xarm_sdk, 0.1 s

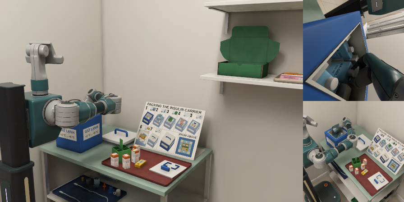R 439 238 148, -5 56 -82, -100 -7 1, 11, tips 14 29 124, 15 64 126, 6 45 63, -10 43 56, -22 42 51. Base. Camera -716 -1089 677, 83 52 -22, 54 -84 2
arm.set_servo_cartesian([438.9, 238.1, 148.3, 179.3, 34.5, -86.3])
arm.set_gripper_position(94)
arm.move_thumb(14.4, 28.7, 124.3)
arm.move_index(15.3, 63.6, 125.7)
arm.move_middle(6.4, 45.0, 63.1)
arm.move_ring(-10.3, 42.8, 55.6)
arm.move_little(-22.2, 41.6, 50.6)
base.move(0.0, 0.0, 0.0)

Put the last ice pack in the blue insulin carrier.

arm.set_servo_cartesian([438.6, 237.8, 148.0, 179.3, 34.5, -86.3])
arm.set_gripper_position(150)
arm.move_thumb(14.4, 22.7, 124.3)
arm.move_index(15.3, 69.6, 125.7)
arm.move_middle(6.4, 45.0, 65.1)
arm.move_ring(-10.7, 42.3, 56.2)
arm.move_little(-22.2, 40.6, 51.6)
